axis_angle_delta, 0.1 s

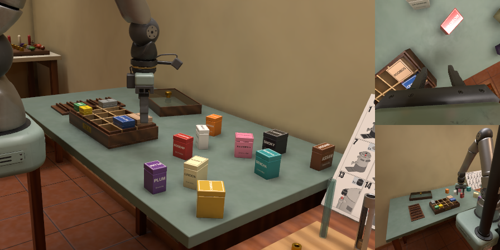R 408 -42 104, 0 0 -100, -47 -88 0, 50. Base. Camera -101 -936 411, 56 77 -31, 81 -58 4

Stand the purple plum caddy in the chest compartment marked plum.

position: -2.6 -5.9 0.0; rotation: 0.00 0.00 -1.00 17.5
base: 0.0 0.0 0.0
